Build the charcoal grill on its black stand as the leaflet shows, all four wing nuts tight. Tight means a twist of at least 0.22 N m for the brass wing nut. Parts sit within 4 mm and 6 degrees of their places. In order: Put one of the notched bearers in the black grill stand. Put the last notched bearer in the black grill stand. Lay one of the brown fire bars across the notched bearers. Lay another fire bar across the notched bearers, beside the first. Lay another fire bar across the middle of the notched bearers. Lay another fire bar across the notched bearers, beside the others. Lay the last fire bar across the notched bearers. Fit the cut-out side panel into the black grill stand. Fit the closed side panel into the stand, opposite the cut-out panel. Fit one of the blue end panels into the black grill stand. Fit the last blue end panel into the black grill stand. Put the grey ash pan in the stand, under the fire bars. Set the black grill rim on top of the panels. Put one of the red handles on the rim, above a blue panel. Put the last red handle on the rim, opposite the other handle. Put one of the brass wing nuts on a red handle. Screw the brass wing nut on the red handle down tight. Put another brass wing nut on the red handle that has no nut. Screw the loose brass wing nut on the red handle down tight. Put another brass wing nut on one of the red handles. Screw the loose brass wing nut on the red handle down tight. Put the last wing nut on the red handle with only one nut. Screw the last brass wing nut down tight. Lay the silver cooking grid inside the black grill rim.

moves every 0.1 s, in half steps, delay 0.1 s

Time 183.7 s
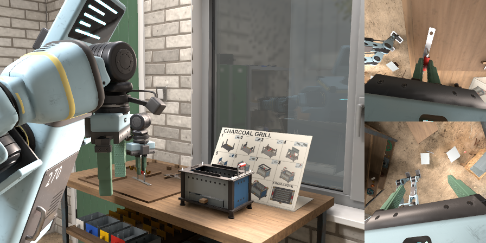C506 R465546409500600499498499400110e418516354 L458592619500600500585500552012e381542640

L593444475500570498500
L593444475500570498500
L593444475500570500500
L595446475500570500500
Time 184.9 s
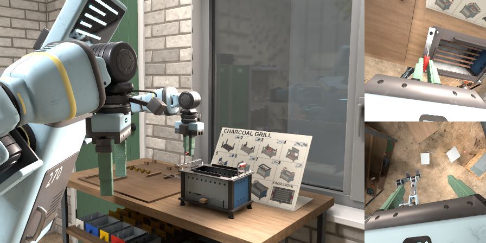C506 R466546409500600499498499400110e418516354 L505571606499600499578500438012e434524636

hold
hold
L516498495500500498500
L528498491
L522500493
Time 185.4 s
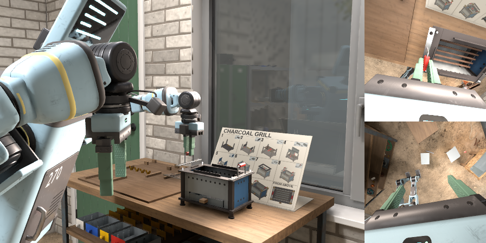C506 R465546409500600499498499400110e418516354 L506571606500600499578500438012e435524635

L508504496
L500506500
L498510500
L500514500
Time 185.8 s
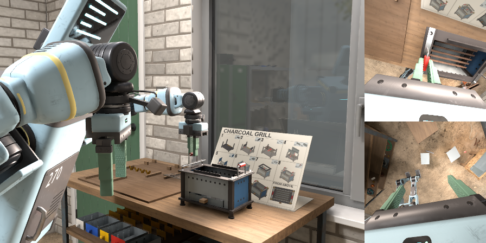C506 R466546409500600500498500400110e418516354 L509572605500600499578499438012e437524634

L500516500
L500514500
L500510500
L500506500
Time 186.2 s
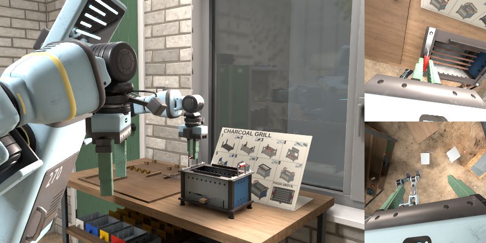C506 R466546409500600500498500400110e418516354 L509575605500600499578499438012e437525634

hold
hold
L500506500500500500512
hold
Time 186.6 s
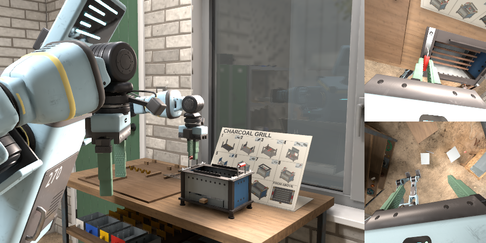C506 R465546409500600500498500400110e418516354 L509575605500600499578499438014e437525634

hold
hold
L498484500
L498460502
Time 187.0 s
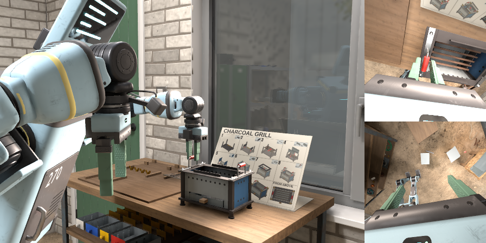C506 R466546409500600500498500400110e418516354 L509576605500600499578499438024e437525634

L485452515500492500500
L460468536500480500500
L437492555500470500500
L425514564500466500500
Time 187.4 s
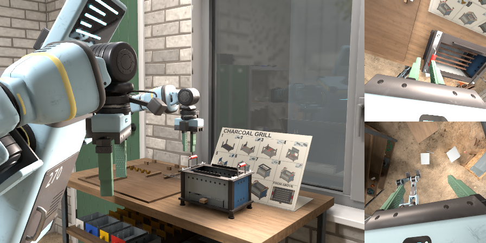C506 R466546409500600500498500400110e418516354 L503568610501600499584499446024e433524636

L423526566500464500500
L425528566500464502500
L427528566500464502500
L425528566500464500500
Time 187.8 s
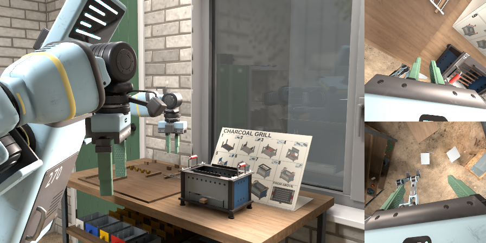C506 R466546409500600500498500400110e418516354 L486573625501600499596499470024e414531642

L425528566500464500500e416536502
Re504504500 L425528566500466502500e420538496
L425528566500466502500e424538492
L427526564500464500500
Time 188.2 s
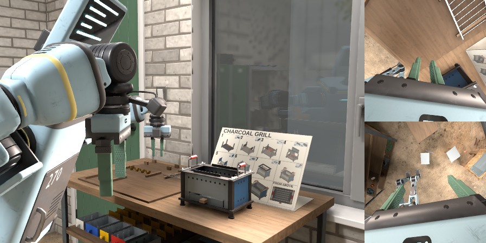C506 R465545409500600499498499400110e419517354 L470578640501600500600499497024e396538642

L423532566500464502500
L425528566500464500500
L427528566500464500500
L425528566502464502500e445524479
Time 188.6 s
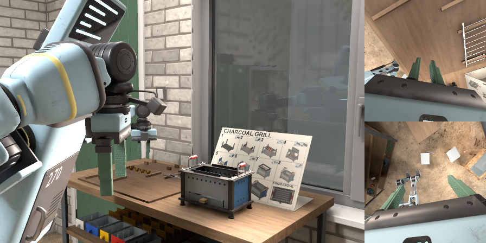C506 R465546409500600500498500400110e419517354 L453585654501600499597499524024e380543639

L425526566502464502500
L425528566500464500500
L425528568500466500500
L425528568500466500500e471512485
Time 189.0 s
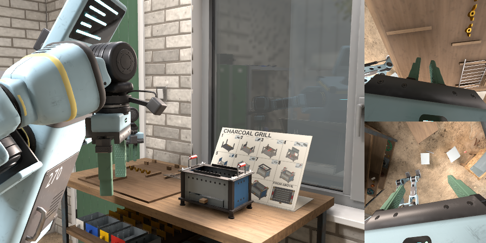C506 R466546409500600500498500400110e419517354 L437591669501600500587500549024e369547635

L425528566500464502500e479514487
L425528566502464502500
L427528566502464500500
L427528566502464500500
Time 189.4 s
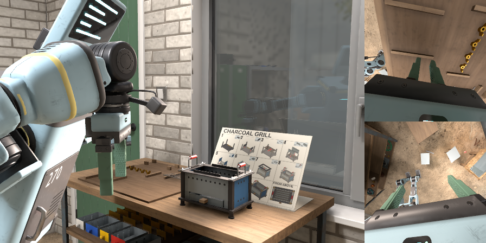C506 R466546409500600500498500400110e419517354 L420597683500600500571500570024e363549632

L435524557500470500500
L452518544500478502500e504506500
Re500496502 L471510527502486502500
L489502511
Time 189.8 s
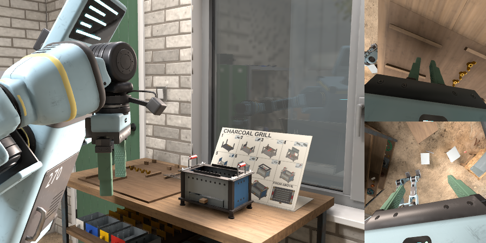C506 R465546409500600499498499400110e419517354 L408601694500600499555501583024e363550631

hold
L500500500500500500500
hold
hold
B500502498
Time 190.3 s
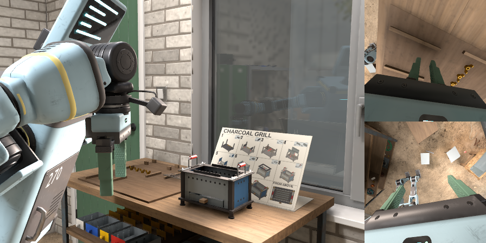C506 R466546409500600500498500400110e418517354 L407601695500600500554500584024e363550631

B501508491
B503516481
B505523472
B507528467
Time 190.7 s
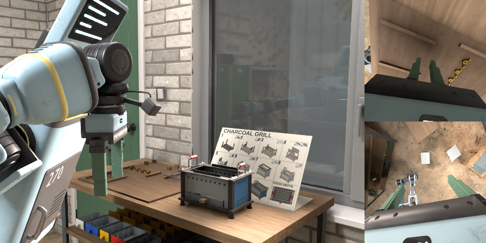C506 R463546410500600500494500400110e415517357 L415601698500600500557500582024e367550635

B507531465
B507530465
B506526469
B504520476
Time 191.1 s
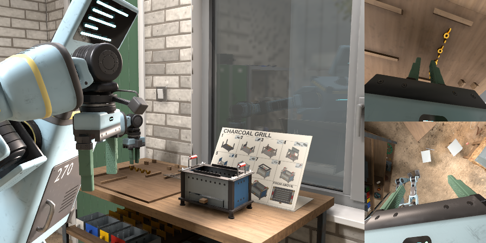C506 R457546416500600499483499401110e404517367 L440602707500600500565500576024e385550649

B502512485
hold
hold
hold
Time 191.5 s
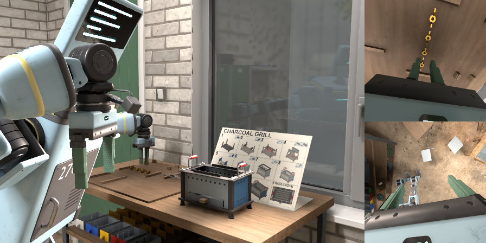C506 R455546418500600499480499402110e399517372 L449602710500600500568500573024e394550655

hold
hold
hold
hold
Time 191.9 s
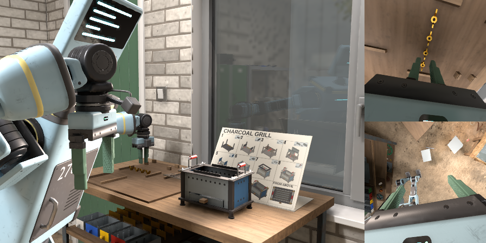C506 R455546418500600499480499402110e399517372 L449601709500600500568500573024e394550655

L496514502500500500497
L492532506500498500500
L492544506
L496544504
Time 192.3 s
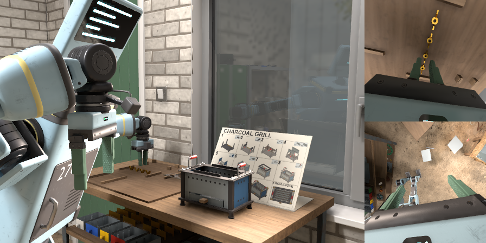C506 R455546417500600500480500402110e399517372 L448606710500600500567500574021e394551654

L498538502
L500528500
L500516500
hold
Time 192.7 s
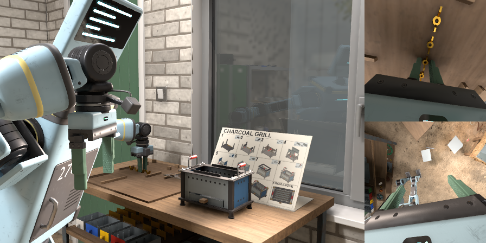C506 R455546417500600500480500402110e399517372 L447613710500600500567500574021e394553654

hold
hold
L500500500500500500479
hold
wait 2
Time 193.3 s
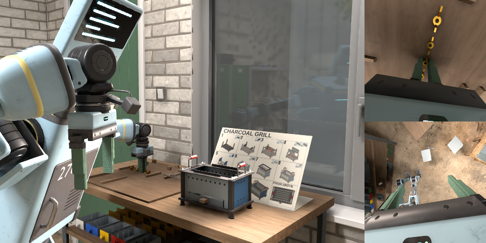C506 R455546417500600499480500402110e399517372 L447613710500600500567500574014e394553654

L502484498
L504458496
L521444481500502500500e498490502
L550448456500504500500
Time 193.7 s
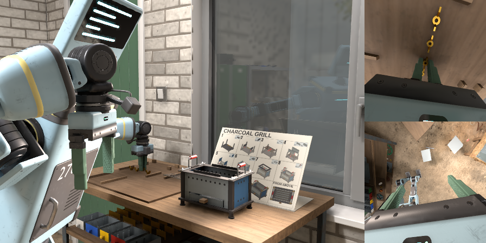C506 R455546418500600499480499402110e399517372 L447609710500600500567500574013e394552654

L573460440500506500500
L581468432500506500500
L582474430498506500500e534496510
L582474430498506500500e540496510
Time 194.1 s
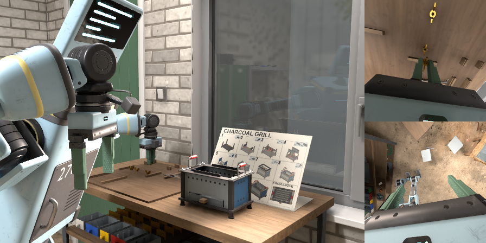C506 R455546417500600499480499402110e399517372 L461600698500600501570499571013e397550656

L582474430498506500500e549492512
L584474430500508500500e553484513
L580474428500508500500e556486511
L580472426500506500500e560482509
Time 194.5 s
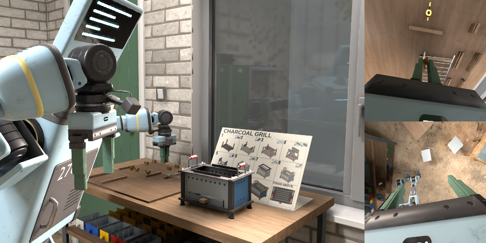C506 R455546417500600499480499402110e399517372 L479595683500600500574500568013e406548658

L578474426498506500500e564480507
L578474426498506500500e566472505
L576474426500506500500e568472501
L576472424500506500500e572470498
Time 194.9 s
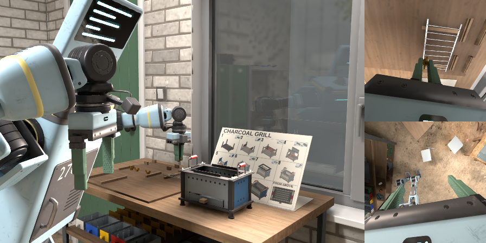C506 R455546417500600499480499402110e399517372 L496589667499600500577501564013e420543660

L574474422500508500500
L572474421500508500500
L570474421500506500500
L570474419500506498500
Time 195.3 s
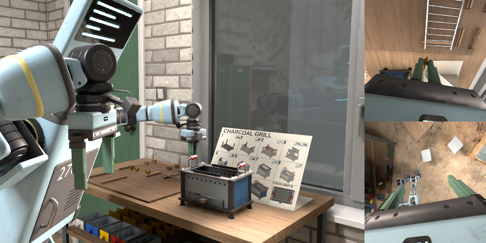C506 R455546417500600499480499402110e399517372 L513584650499600500580501560013e436536658

L570474417500506498500
L568472417498506500500
L566472417498506500500e580462464
L564474417500506500500e574460456
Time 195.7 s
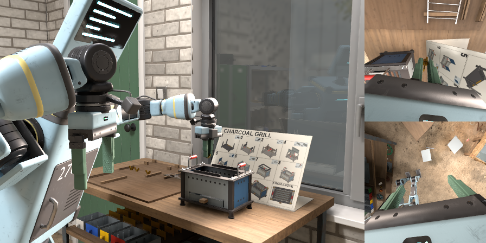C506 R455546417500600499480499402110e399517372 L528578632499600500583501556013e454528653

L564472415502506498500
L562474413500508500500
L562474411500508500500
L562474413500506498500
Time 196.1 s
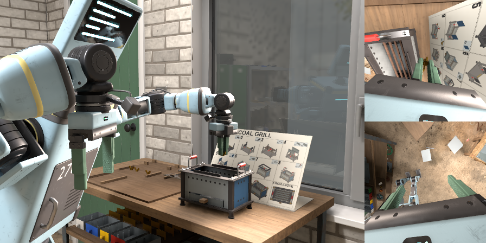C506 R455546417500600499480499402110e399516372 L541572613499600500585501552013e470521642

L562476413500506498500e566474425
L562478411500506498500e562474417
L558492415500506498500
L554518421500506500500
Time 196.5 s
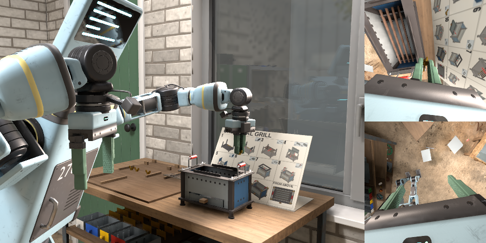C506 R455546418500600499480499402110e399516372 L555567594499600500588501548013e485515625

L539540444500504500500
L519550473
L504540496
L498518502
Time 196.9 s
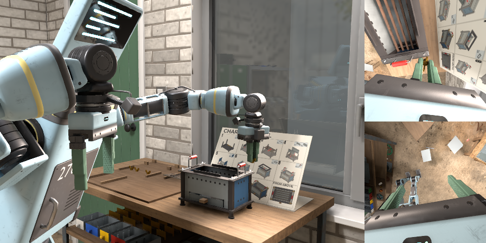C506 R455546417500600499480499402110e399516372 L563575581499600500589501545013e493519613

hold
L500500500
hold
L498504502
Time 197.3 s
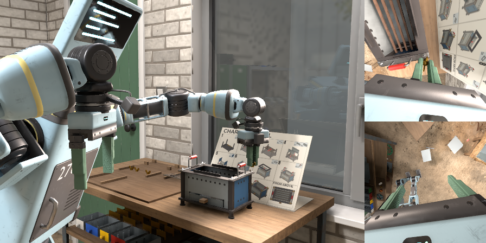C506 R455546417500600499480500402110e399516372 L563577581499600499589501545013e493520613

L492508504500502502500
L492512504
L496510502
L500508500
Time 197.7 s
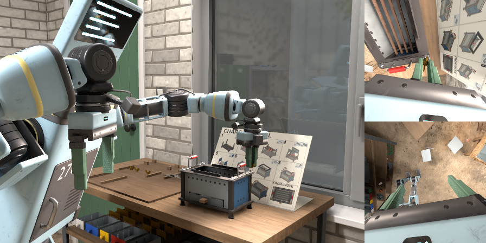C506 R455546417500600499480500402110e399516372 L562578582498600499590502544013e493520614

L500510500
L500510500
L500510500
L500512500500516500500
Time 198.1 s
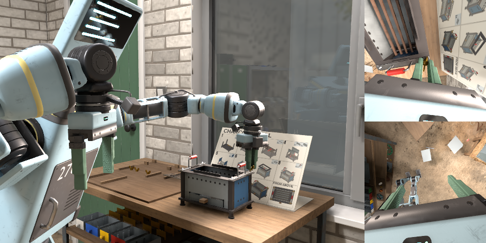C506 R455546417500600500480500402110e399516372 L562580582498600499590502544013e493521614

L500512502500544500500e500502502
L500512502500564502500e500502500
L500512502500570502500e500504500
L500512502500556500500
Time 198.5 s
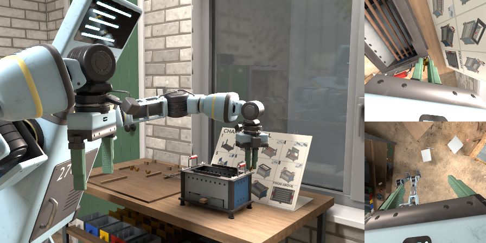C506 R455546417500600500480500402110e399517372 L562580582498600500598502519013e493521614

L500512504500528500500
hold
hold
L500504502502540502500
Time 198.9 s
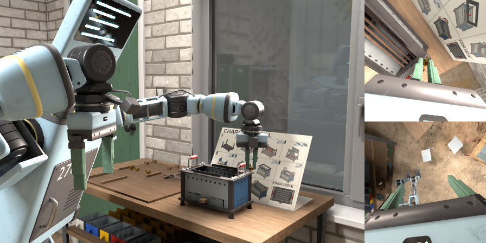C506 R455546417500600500480500402110e399517372 L562580582499600499600501494013e492521614

L500498502502572502500
L500496500500554500500
hold
L500498500500504500500
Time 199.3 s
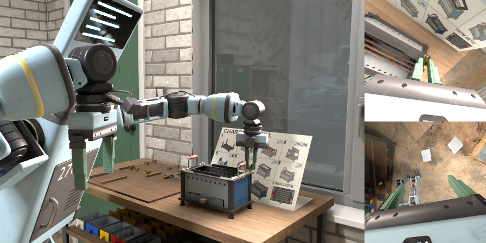C506 R455546418500600499480499402110e399517372 L562580582498600501592502461013e493522614

hold
hold
hold
hold
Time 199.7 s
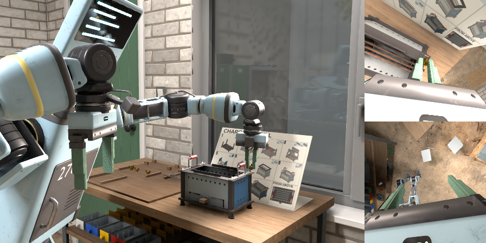C506 R455546417500600499480500402110e399516372 L562580582498600501591502460013e493522614

L500500498
hold
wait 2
L500508502500486500500
L500514502500472500500e498502502
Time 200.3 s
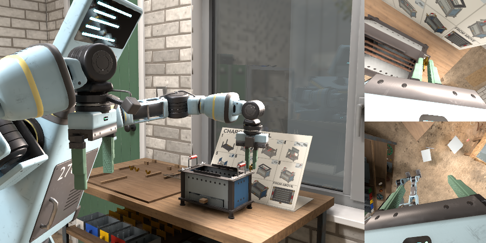C506 R455546417500600499480500402110e399516372 L562580582498600501591502460013e493522614

L498512504500466500500e498500504
L498512506500466500500e500502504
L496514504500466500500e498500506
L496514500500466502500
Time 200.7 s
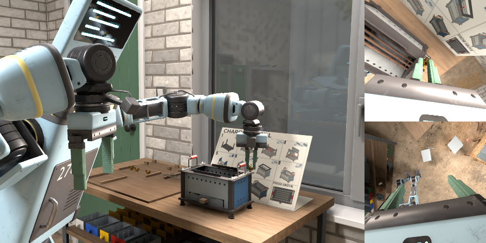C506 R455546417500600500480500402110e399516372 L562580582499600500598501481013e492522615

L496514498500466502500
L498514496500466502500
L500512496500466502500
L504512498500468502500
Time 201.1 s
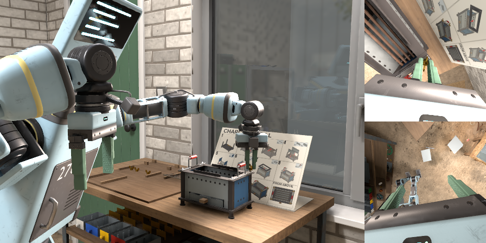C506 R455546418500600499480500402110e399517372 L562580582499600500600501506013e492521615

L504512500500468500500
L504512502500466500500
L502512504500466500500
L500512506500468500500
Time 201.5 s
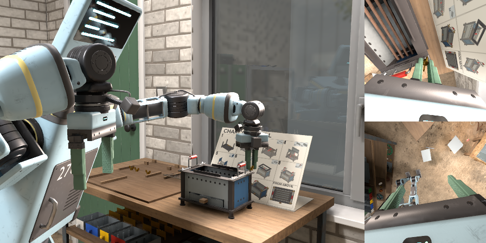C506 R455546417500600500480500402110e399517372 L562580582498600500595502530013e493522614

L498512504500480500500e498496504
L498514502500496500500
L498514500500528502500
L498512500500556502500
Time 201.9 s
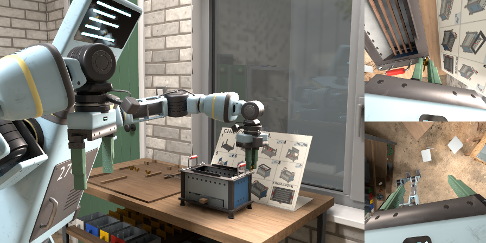C506 R455546417500600500480500402110e399516372 L562580582499600499590501543013e492521615

L498514502502568502500
L498514502502566502500
L498512504500542502500
L500512504500516502500
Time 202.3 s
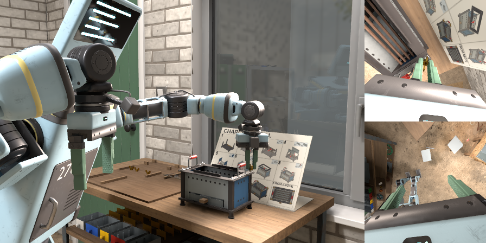C506 R455546417500600500480500402110e399516372 L562580581499600500600501501013e493522614

hold
hold
L500506502502540500500e500496500
L498498500502572500500
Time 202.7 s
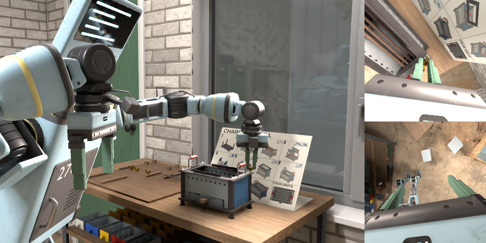C506 R455546417500600500480500402110e399516372 L562580581498600500600502494013e493522614

L498498500500554500500
L500498500
L500500500500504502500
hold
